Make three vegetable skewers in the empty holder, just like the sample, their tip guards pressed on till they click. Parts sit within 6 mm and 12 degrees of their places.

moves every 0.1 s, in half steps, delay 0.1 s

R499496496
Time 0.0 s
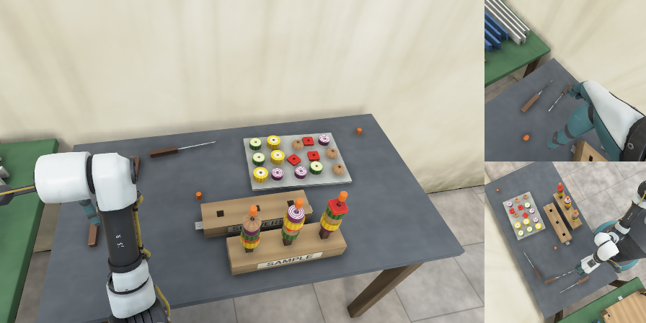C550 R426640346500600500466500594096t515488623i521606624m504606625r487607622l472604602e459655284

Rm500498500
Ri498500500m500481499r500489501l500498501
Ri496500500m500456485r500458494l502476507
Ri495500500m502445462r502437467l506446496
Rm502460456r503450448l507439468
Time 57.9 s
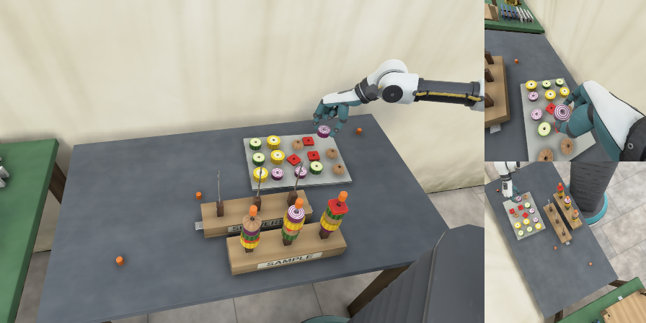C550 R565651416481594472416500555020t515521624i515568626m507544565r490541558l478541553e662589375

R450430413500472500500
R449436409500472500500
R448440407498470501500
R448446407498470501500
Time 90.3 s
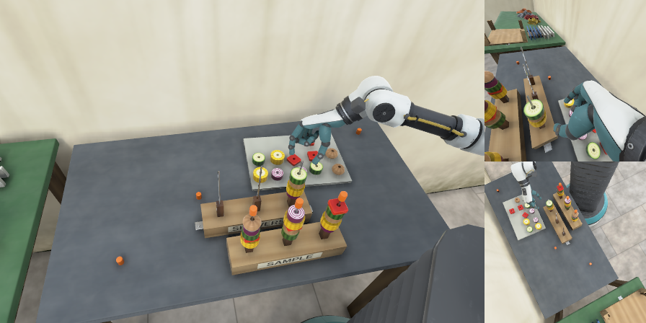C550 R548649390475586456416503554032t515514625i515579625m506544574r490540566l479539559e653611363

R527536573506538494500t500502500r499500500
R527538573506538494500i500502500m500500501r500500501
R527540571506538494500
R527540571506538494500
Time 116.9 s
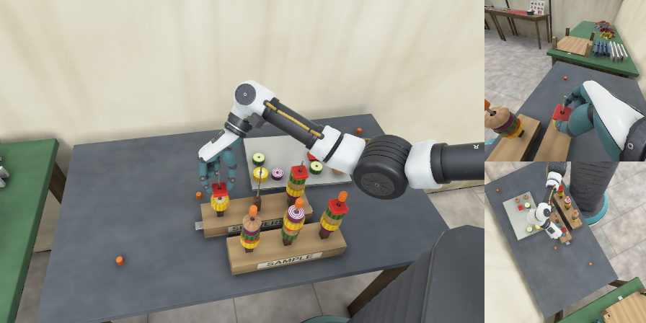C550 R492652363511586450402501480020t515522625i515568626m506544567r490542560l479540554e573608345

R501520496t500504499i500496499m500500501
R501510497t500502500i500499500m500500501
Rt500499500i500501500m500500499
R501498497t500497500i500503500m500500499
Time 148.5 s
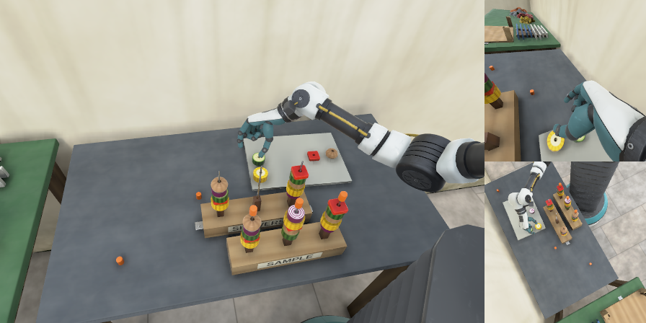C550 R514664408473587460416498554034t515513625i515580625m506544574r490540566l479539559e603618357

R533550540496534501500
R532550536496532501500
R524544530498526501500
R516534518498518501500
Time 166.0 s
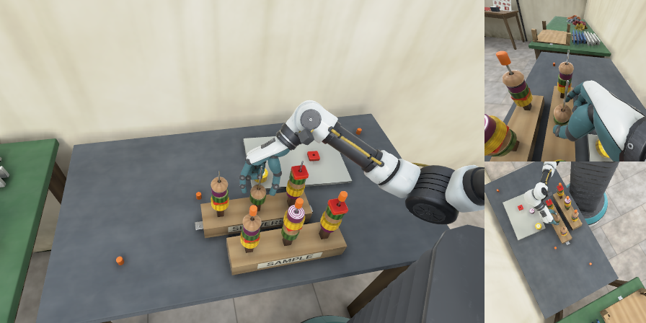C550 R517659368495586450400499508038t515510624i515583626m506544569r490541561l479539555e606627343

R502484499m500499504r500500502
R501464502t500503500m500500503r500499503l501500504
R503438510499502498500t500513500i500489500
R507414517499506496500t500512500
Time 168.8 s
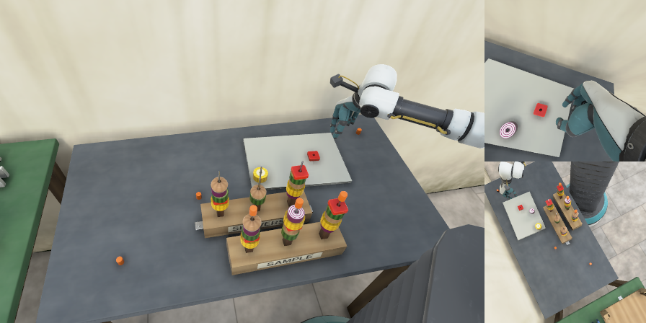C550 R581665429478593472509531595015t515526624i515567625m506544575r490540566l478539560e651609366

R576528554520536496500
R576528556520536498500
R576528556523536499500
R576528554523534499500
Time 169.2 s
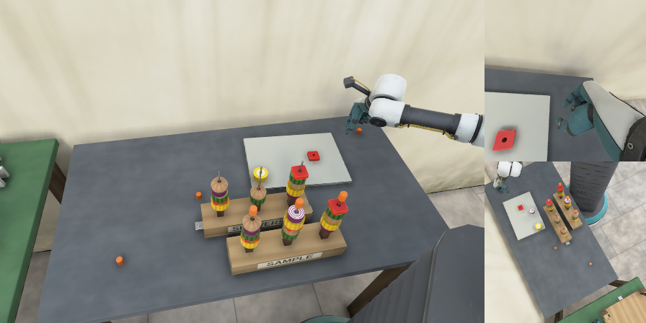C550 R597672442475596490533518593015t515526624i515567625m506544575r490540566l478539560e656607365

R573530553523532501500
R569530552523528501500
R552528538520522502500
R532526523515516502500
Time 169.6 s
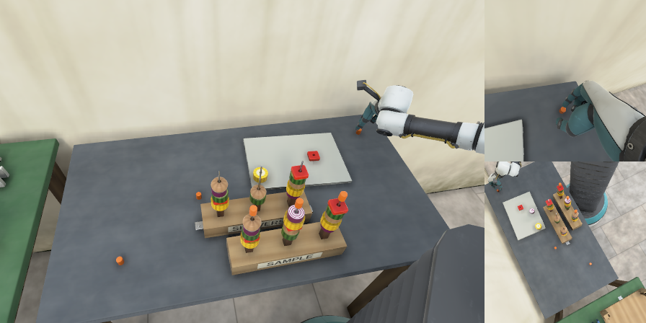C550 R612678454474596511552504585015t515526624i515567625m506544575r490540566l478539560e657609363

R516518512
hold
R500498500502500499500
hold
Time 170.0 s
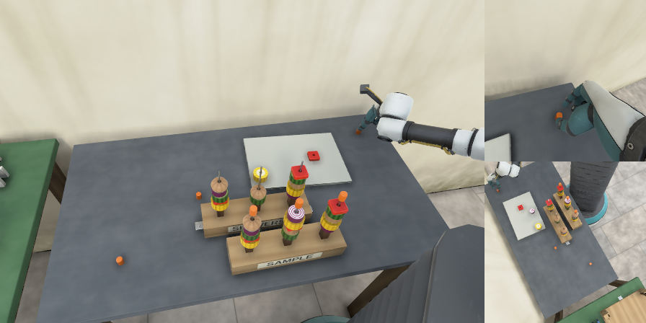C550 R615682457474595517556501583015t515526624i515567625m506544575r490540566l478539560e654612361

hold
R499498498
R497508499
R497518499
R497522499
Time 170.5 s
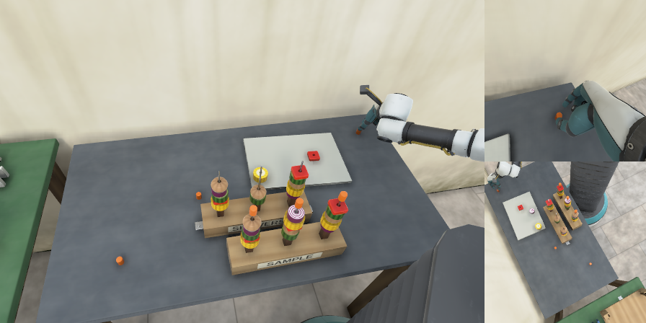C550 R615683457475595517557500582015t515526624i515567625m506544575r490540566l478539560e653612361

R497520499t500504500i500496500
R497518497
R497514497t500504500i500495500
R499506498t500503500i500495500
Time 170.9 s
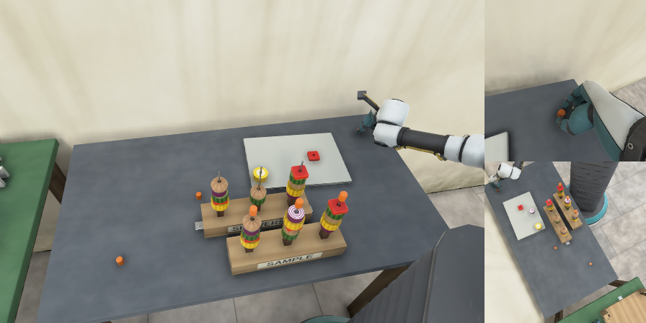C550 R615688457474595517556501583010t515529624i516565625m506544575r490540566l478539560e649615359

Rt500503500i500495500
Rt499503500i500495500
Rt499499500i500498500
Rt500503499i501495498m500500499r500500499l500500499
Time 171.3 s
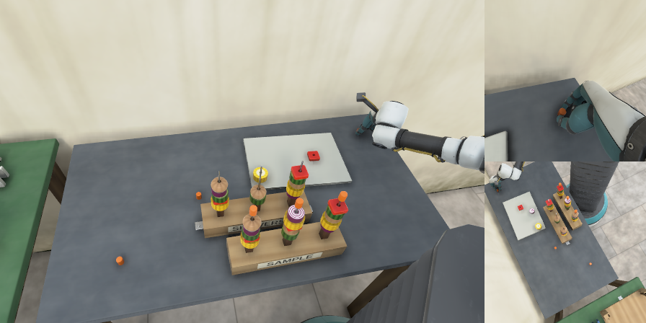C550 R615689457474595517556500583006t515531624i515560626m506544575r490540566l478539560e648616359

R497488497t501507498i501493497m500500497r500500497l501500497
R494472494i501495498
R483456480500492500500m500500497r500500497l501501497
R472444463500484500500t501506499m500500497r500500497l500500498
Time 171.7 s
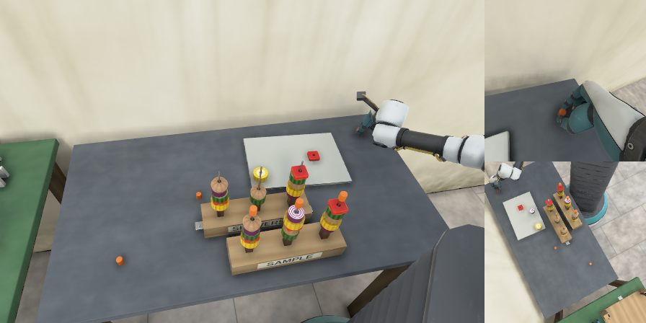C550 R614687456474595517557500582005t515531624i516558625m506544572r490540564l479539557e650615359

R456436447500476500500t501505499m500500497r500500497l500500498
R446434435500472500500m500500497l500500498
R439436427500468500500i500496499m500500497r500501498l500501498
R437440425500468500500
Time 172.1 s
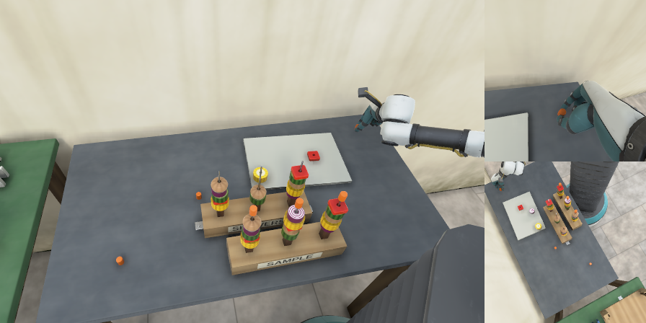C550 R608677448473595514546500589005t515532624i516559625m506544569r490540561l479539555e662608360

R436442428498466501500
R436444428498466501500r500501500
R435444426500466500500
R435446426500466500500
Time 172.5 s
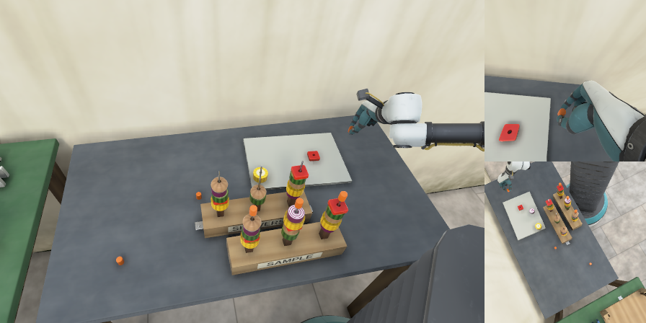C550 R594664431470595507522500598005t515532624i516559625m506544567r490541559l479540554e670599362

R436446428498466501500
R433446427498466501500
R433448427500466500500
R432450425500468500500
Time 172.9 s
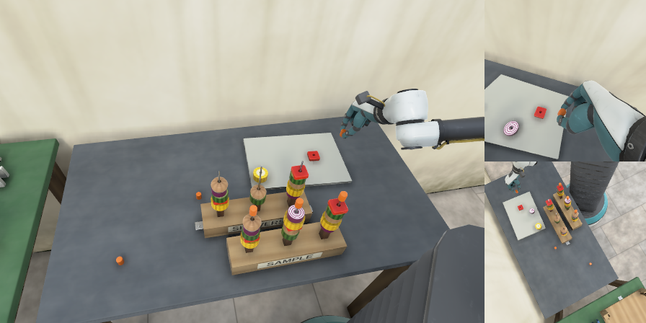C550 R580653416469595499498500600005t515532624i516559625m506544567r490542559l479540554e672594365

R430450423500466500500
R431450425498466501500
R431450425498466501500
R432452425499466498500
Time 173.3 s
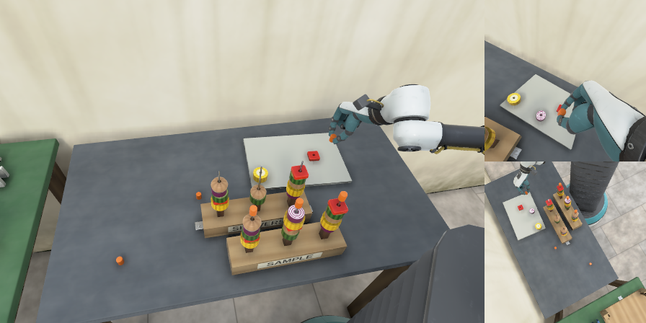C550 R567643401470595492474500597005t515532624i516559625m506544567r490542559l479540554e666606358

R430452423499466498500
R429452422500464500500
R432454425500466500500
R438460429500468500500
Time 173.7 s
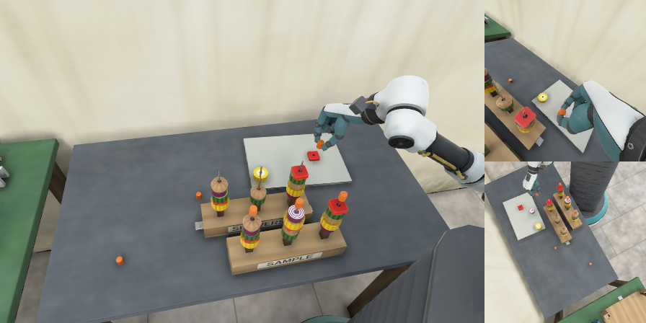C550 R553633385473595485452501588005t515532624i516559625m506544567r490542559l479540554e644626345

R449470443500474500500
R465484461500482500500
R480494477500490500500
R492498488
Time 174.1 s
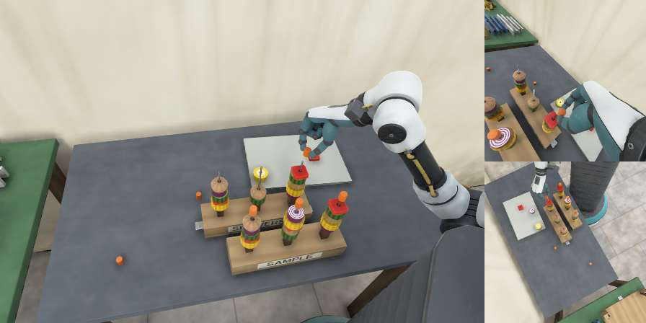C550 R543627373476595480437500578005t515532624i516559625m506544567r490542559l479540554e622633332

R498498494500498500500
R499498498
hold
hold
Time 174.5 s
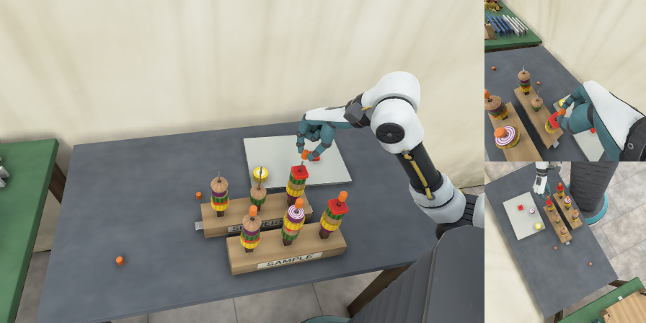C550 R542627372477595480435500576005t515532624i516559625m506544567r490542559l479540554e620634330

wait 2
Rt502506498i500496499l500500501
R497498497
R497500497
Rt501504499
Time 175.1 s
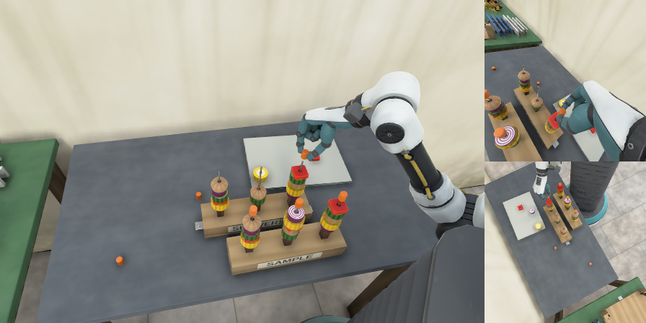C550 R542627372477595479435501576004t516533624i516559626m506544567r490542560l478540554e620634330

hold
hold
R499500498502500499500
R501506497504502501500
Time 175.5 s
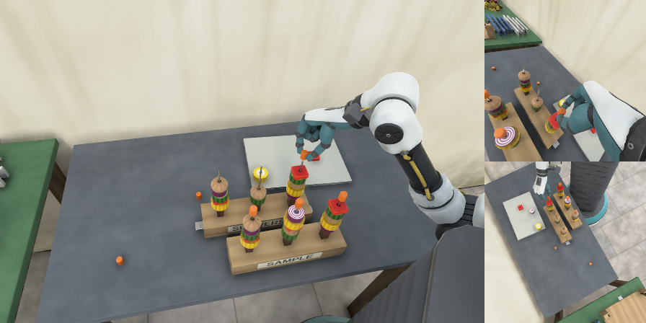C550 R542628372477595479435501576005t517532624i516560626m506544567r490542560l478540554e619634329

R501510496507502502500
R501510496t499504499
R499510496504500501500
R499514498
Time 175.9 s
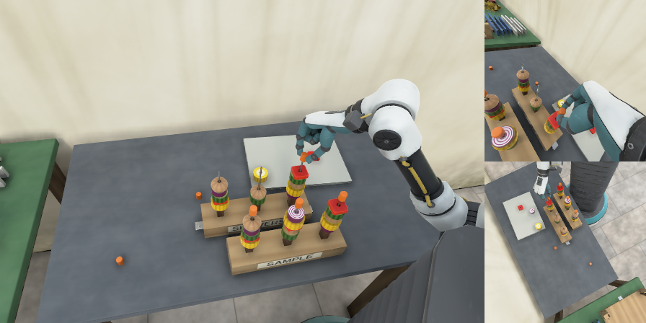C550 R542630372476596483436497576005t517532624i516559626m506544567r490542560l478540554e620635325

hold
hold
hold
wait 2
R497504499t500508498i501491497
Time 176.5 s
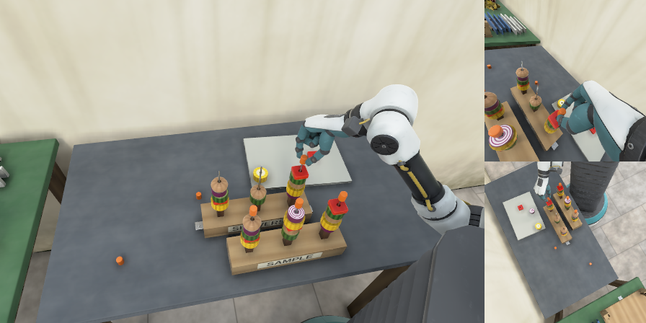C550 R542632372476596484436497576005t516532624i516559626m506544567r490542560l478540554e621635324

R497510499t501513496i502486495m500500499r500500499l500500499
R499514498m500501497r499501498l500501498
R499512498t501514496m500500497r499501497
R499504498m500500497l501501498
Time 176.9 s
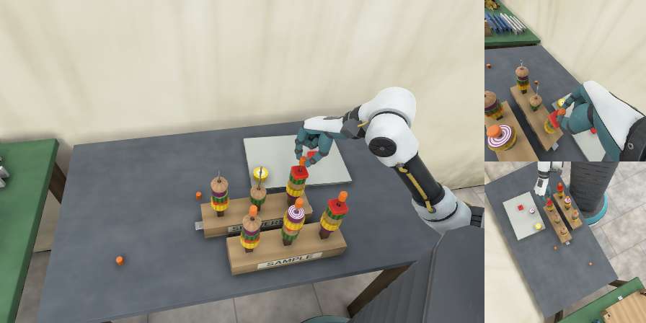C550 R542634372476596484436497576004t516533624i516558625m506544566r490542559l478541553e622635323

R499498498t501510497i502490497m500500499l500500499
R499496498t500503499i500497499m500500501r500500501l500500501
R499494498t500499500i500501500
Rt500497500i500503500m500500501
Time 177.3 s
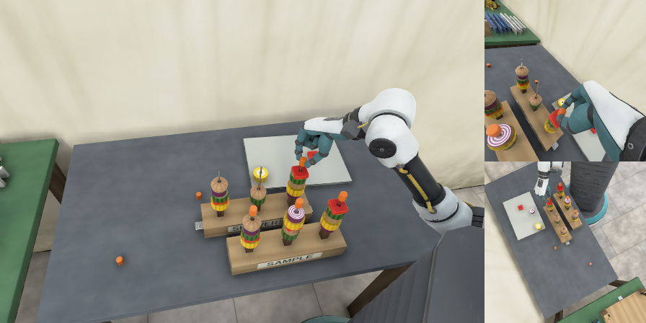C550 R542634372476596484436497576004t516533624i516559625m506545564r490542557l478541552e622635323

R497496497t500495500i500504500
Rt500489500i500512499m500499504r500500502l501498503
Rt499493501i499510500m500499505l500499503
R499498498m500500504r501497504l500500503
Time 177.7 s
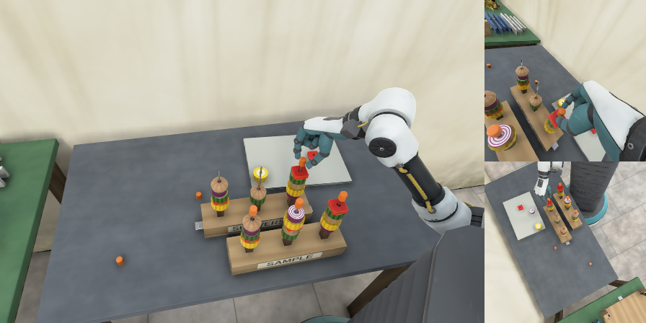C550 R542634372476596484436497576013t516527624i516565625m507544566r490542559l478541554e622635323

Rt500499500m500500505r500498504l500500502
R503490503t500493500i500506500m500500502r500500503
R509480510498504501500i500506500m500500502r500501503l501500501
R519486528499512503500m500500502r500500502l501500501
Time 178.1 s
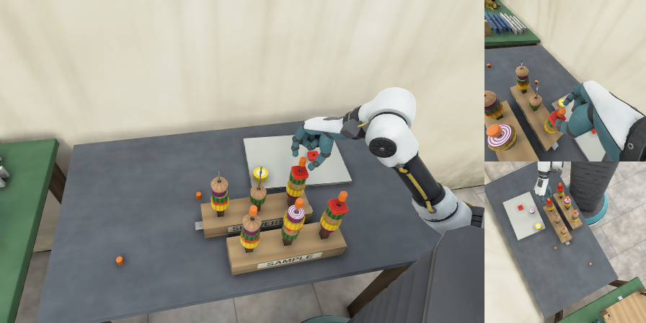C550 R542633372476596484436497577022t515521624i515573625m507543572r490540563l478540557e622635324

R529508545497520505500m500500503
R536532560496528508500r500499501l500499501
R538550568497532509500
R537560572497534511500r500500501
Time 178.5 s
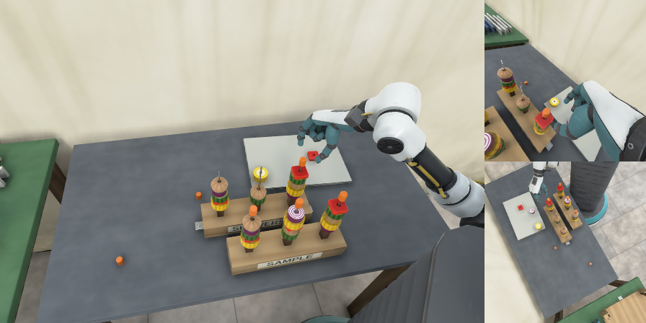C550 R548635381471595485446497584030t515516625i515577625m507543574r490540565l479540558e637631336

R537564570497534511500l501500501
R534566569497536509500
R534568567497536509500
R532572568497534509500
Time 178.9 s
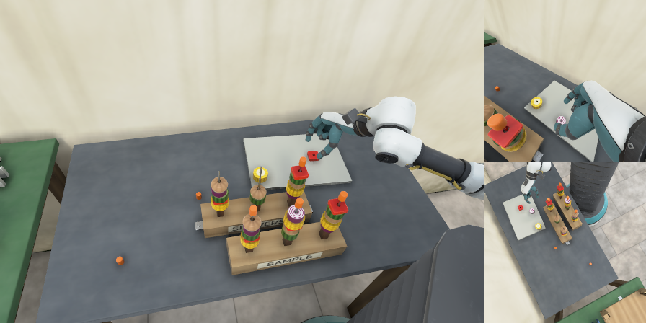C550 R555648396461592491468496595030t515516625i515578625m507544575r490540566l479539559e653624342

R534572567497534509500
R531572566497534509500
R530574564497534509500
R527572561496530508500
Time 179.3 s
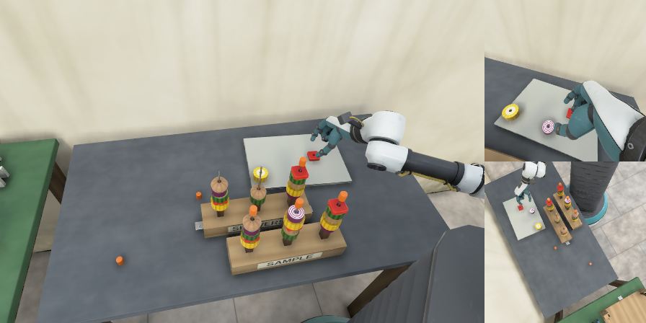C550 R562663411454589499492497600030t515516625i515578625m507544575r490540566l479539559e655623343

R525566553498528507500
R518554538499520504500
R511540522499514503500
R505520511
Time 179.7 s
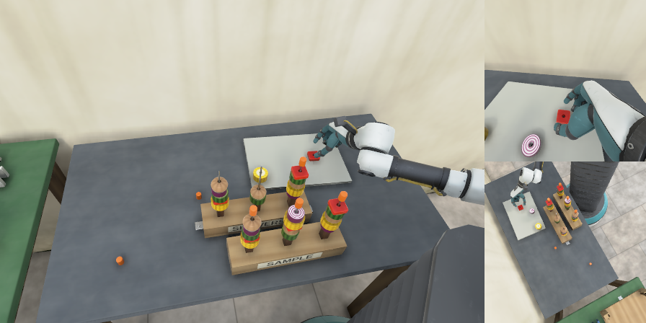C550 R568677422449586506511500599030t515516625i515578625m507544575r490540566l479539559e650625342

R501508502
hold
hold
R500498500
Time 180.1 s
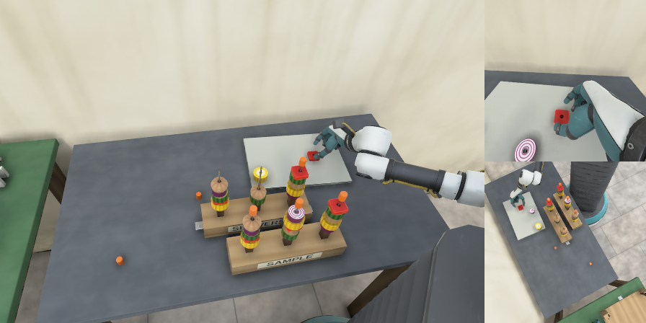C550 R568680424449586507514500599030t515516625i515578625m507544575r490540566l479539559e648626342

R500508500
R499520498
R497524497
R497522497t500505500i500495500
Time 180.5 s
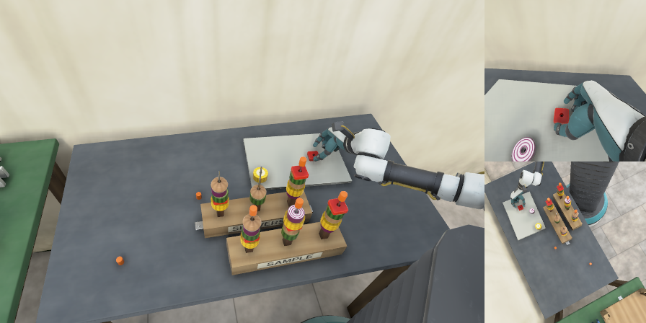C550 R568683424449586507514500599030t515516625i515578625m507544575r490540566l479539559e647627341

R497518499
R499514498t500505500i500495500
R500506500t500505500i500495500
Rt500504500i500495500
